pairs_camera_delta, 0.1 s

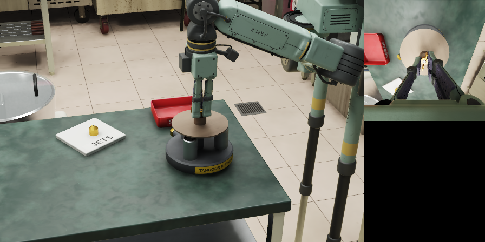R 42 -32 1406, 0 87 50, 24 48 -84, 14. Base. Camera 803, 0 -87 -49

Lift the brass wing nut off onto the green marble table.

position x=+0 y=+0 z=-1 rotation rx=+0.0 ry=-4.8 rz=-2.7 grip=-14 | base forward=+0 left=+0 turn_left=+0.0
